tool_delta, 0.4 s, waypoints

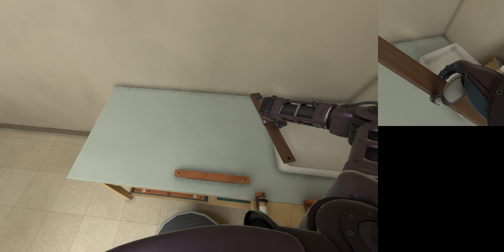R 364 592 418, -2 98 18, 99 0 16, 39, tips 12 12 105, 20 64 105, 5 64 105, -8 34 48, -18 35 43. Base. Head -10 56. Camera 1486, 0 83 56, 100 0 0

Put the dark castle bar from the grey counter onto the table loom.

R514493455506500465485t501516497i499492499m499493498r500501499l500500500 B500500500
